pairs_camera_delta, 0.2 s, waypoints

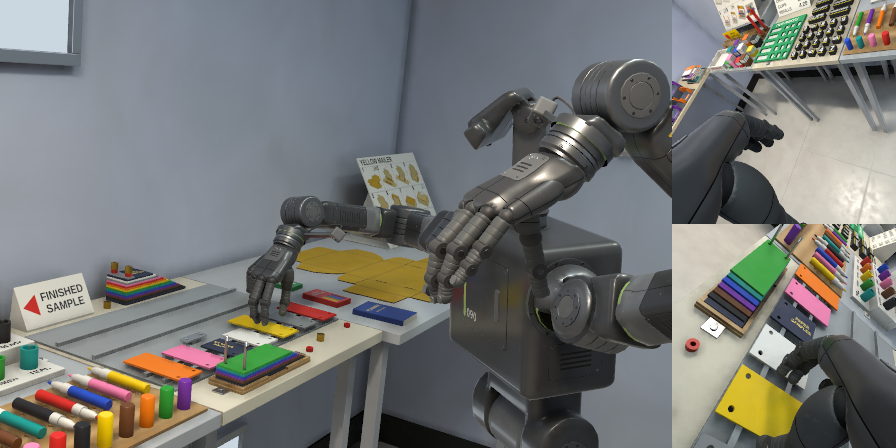R -129 181 1687, -10 98 19, -50 12 -86, 61, tips 15 9 125, 24 84 125, 6 85 126, -10 41 66, -22 39 60. L 150 61 821, -10 98 19, 95 3 32, 96, tips 15 12 123, 21 -106 124, 4 -106 125, -13 -107 122, -28 -104 102. Base. Camera 556, 10 -98 -19

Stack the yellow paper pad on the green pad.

R: position x=-1 y=+14 z=+3 grip=+1 thumb thumb_x=+0 thumb_y=+0 thumb_z=+0 index index_x=+0 index_y=-1 index_z=+0 middle middle_x=+0 middle_y=-1 middle_z=+0 ring ring_x=+0 ring_y=+0 ring_z=-1 little little_x=+0 little_y=+0 little_z=-1 | L: position x=-1 y=+0 z=-1 | base forward=+0 left=+0 turn_left=+0.0
